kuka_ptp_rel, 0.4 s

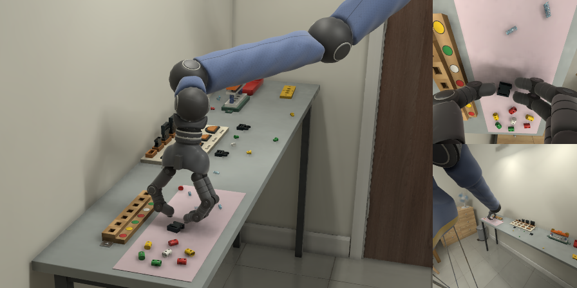R joints 47 12 -21 44 -65 -60 -57, 1005 -200 21, 17 10 -98, -64 77 -3, 31, tips 0 -28 159, 15 26 160, -15 26 160. Torso joints 881. Base. Camera 1591 1065 722, -44 -83 -35, -88 47 1

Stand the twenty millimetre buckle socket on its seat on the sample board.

PTP_REL {A1 -0.07, A2 0.00, A3 -0.74, A4 -0.91, A5 1.37, A6 0.94, A7 -1.25}
